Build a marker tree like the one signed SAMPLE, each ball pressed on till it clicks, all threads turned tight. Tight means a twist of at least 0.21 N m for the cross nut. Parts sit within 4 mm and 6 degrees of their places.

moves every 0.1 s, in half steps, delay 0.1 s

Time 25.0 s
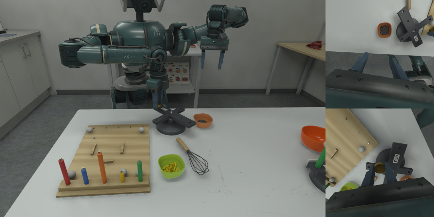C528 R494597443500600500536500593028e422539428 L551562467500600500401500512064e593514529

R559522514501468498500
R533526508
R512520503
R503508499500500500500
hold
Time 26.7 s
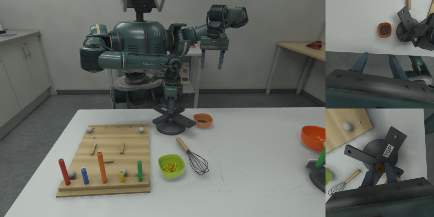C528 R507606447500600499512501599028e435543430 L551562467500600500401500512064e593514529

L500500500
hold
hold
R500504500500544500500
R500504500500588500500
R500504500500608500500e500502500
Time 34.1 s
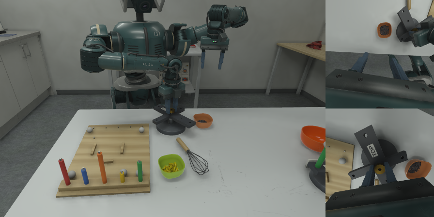C528 R507607447500600499583500556027e435544430 L552562467500600500401500512064e592514530

hold
R498500499500524500500
R498500499500566500500
R498500499500598500500
R498500499500608500500e500498500
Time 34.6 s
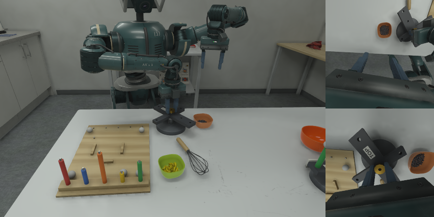C528 R507607447500600499596500529027e435544430 L552562467500600500401500512064e592514530

R498500499500610500500
R498500499500610500500e502492501
R497500498500610500500
R497500498500608500500
R497500498500610500500
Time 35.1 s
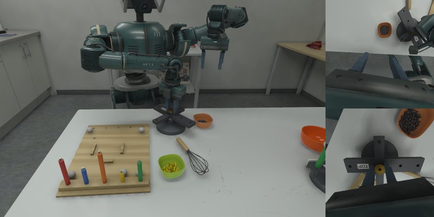C528 R508607447500600499577500436027e436543430 L552562467500600500401500512064e592514530

R497500498500608500500e500496500
R496500500500610500500
R496500500500610500500
R496500500500610500500
R496500500500610500500e494496499
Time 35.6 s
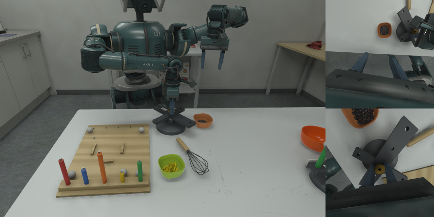C528 R508607446500600499490499400027e436543430 L552562467500600500401500512064e592514530

R496500500500610500500
R496500500500610500500
R496500502500608500500
R496500502500608500500e500498500
R496500502500610500500
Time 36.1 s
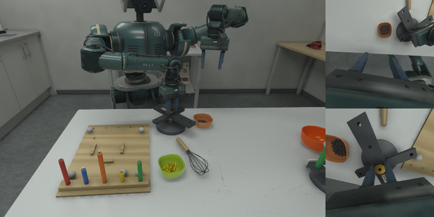C528 R508607446500600499412499453027e436544430 L552562467500600500401500512064e592514530

R496500502500610500500
R496500502500608500500e500498500
R498500503500610500500
R499500502500608500500e500496500
R499500502500610500500 Le500506496
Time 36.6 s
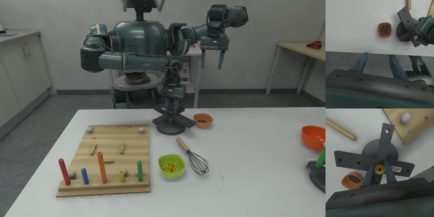C528 R507607446499600500412500548027e435543430 L551562467500600500401500512064e592513530

R499500502500584500500
R499500502500544500500
hold
hold
hold
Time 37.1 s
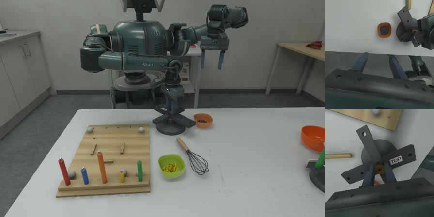C528 R507607446499600500445500584027e435543430 L551562467500600500401500512064e593514529

R499500502498498499512
hold
hold
R501498498500500500500
R501500498500478500500
R500500500500436500500e500498500
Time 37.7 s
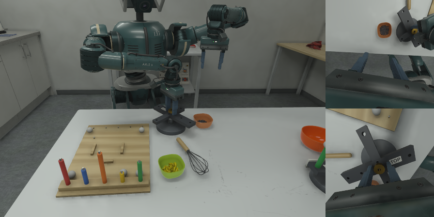C528 R507607447500600499445500583039e435543430 L551562467500600500401500512064e593514530

R500500500500404500500
R500500500500392500500
R500500500500392500500e500498500 Le499500502
R500500500500392500500
R500500500500392500500
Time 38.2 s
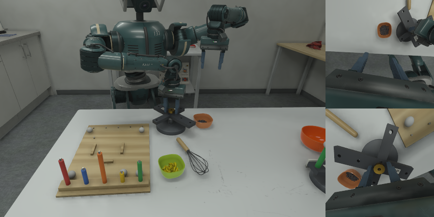C528 R507607447500600499402500519039e435543430 L551562467500600500401500512064e593514530

R500500500499392502500
R500500500499392502500e500498500
R500500500500394500500
R500500500500394500500
R500500500500392500500e502498501
